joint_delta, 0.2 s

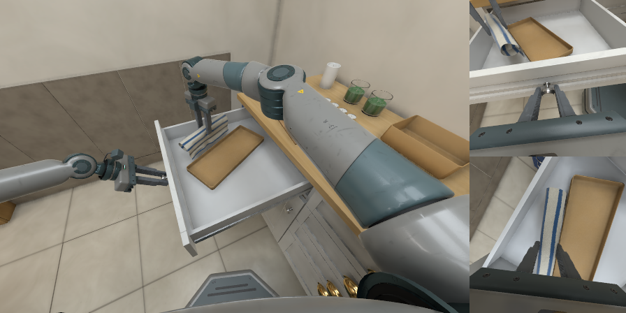R joints 92 -7 -105 40 -77 82 -89, 751 68 104, 0 0 -100, -71 -71 0, 43. L joints 73 68 -98 115 103 -31 -42, 542 235 35, 23 -67 -71, -95 -32 -1, 34. Torso joints 647. Base. Head -6 49. Camera 135 -5 608, 65 -7 -75, -10 -99 0

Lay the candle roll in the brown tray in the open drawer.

R482540463589496442546496 L500501499502501498502490 B500500500
